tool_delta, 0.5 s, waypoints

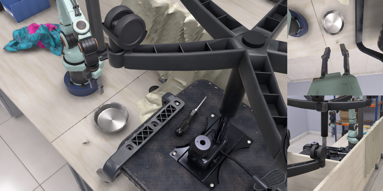R -165 791 648, 0 100 1, 76 0 -65, 31. Camera 1828, 0 79 61, 100 0 0

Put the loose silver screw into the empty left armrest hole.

R408495699499500576499
